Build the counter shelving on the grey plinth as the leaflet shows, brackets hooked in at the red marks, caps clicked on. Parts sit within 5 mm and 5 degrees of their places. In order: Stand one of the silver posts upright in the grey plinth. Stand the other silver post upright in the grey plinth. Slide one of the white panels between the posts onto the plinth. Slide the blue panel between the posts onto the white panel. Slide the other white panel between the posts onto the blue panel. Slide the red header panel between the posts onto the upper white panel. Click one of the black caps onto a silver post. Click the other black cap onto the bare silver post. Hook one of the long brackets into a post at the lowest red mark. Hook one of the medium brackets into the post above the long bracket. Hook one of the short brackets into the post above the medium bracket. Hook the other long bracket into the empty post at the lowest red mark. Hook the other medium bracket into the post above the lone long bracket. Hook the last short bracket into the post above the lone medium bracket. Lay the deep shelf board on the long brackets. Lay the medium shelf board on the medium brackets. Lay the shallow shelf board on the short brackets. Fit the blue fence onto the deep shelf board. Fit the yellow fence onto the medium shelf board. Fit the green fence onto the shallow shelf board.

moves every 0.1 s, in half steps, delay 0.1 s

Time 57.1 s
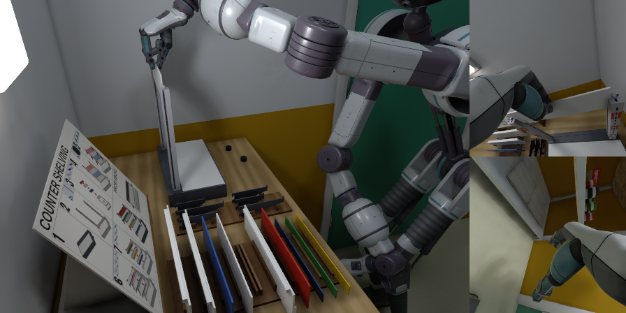C529 R607797525499573568400497502119t521486652i530630654m506630654e597684567 L436576521485599499584513552000t521450652i525434654m509444578e542550450

L499594499e495542486
L501594499e496546484
L503592500e496548487
L500596500e494548494
L500594500500500497500
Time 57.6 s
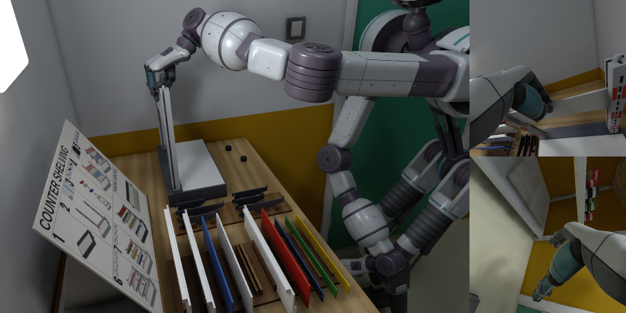C529 R607797525499573568400497502119t521486652i530630654m506630654e597685567 L436603521485599499584513552000t521450652i525434654m509444578e541563447

L500594500
L500596500e499550496
L500594500e500546497
L500592500e501546499
L500584500e501544501
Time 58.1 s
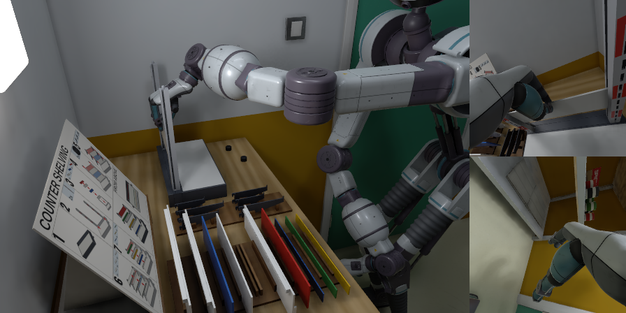C529 R607797525499573568400497502119t521486652i530630654m506630654e597684567 L436629521486599499584512552000t521450652i525434654m509444578e541576446

L501574499e500538503
L501556499e501528499
L500538500
L500518500
hold
